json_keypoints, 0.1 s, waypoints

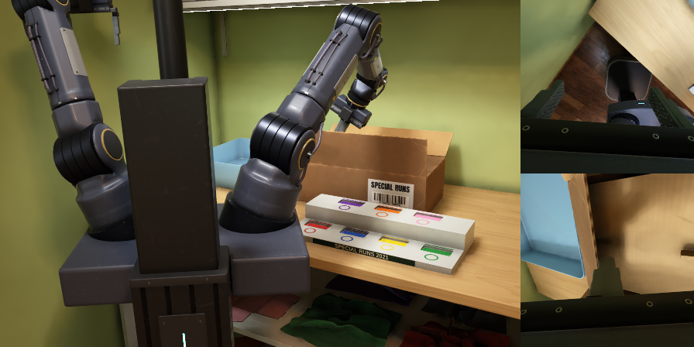R 555 -405 183, 27 41 -87, -49 -72 -49, 0. L 457 264 505, 0 0 -100, 0 -100 0, 110. Base. Camera -997 -122 565, 95 -3 -30, -4 -100 -4
{"right": {"points": [521.9, -454.1, 287.0, 559.4, -397.6, 187.5, 549.7, -412.0, 177.7]}, "left": {"points": [456.9, 263.7, 624.5, 456.7, 198.8, 504.5, 456.7, 328.8, 504.6]}, "base": [0.0, 0.0, 0.000]}

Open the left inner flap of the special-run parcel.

{"right": {"points": [551.7, -409.0, 311.8, 589.8, -353.4, 212.1, 580.1, -367.9, 202.3]}, "left": {"points": [457.1, 263.0, 624.6, 457.1, 198.0, 504.6, 457.0, 328.0, 504.6]}, "base": [0.3, -0.4, 0.000]}
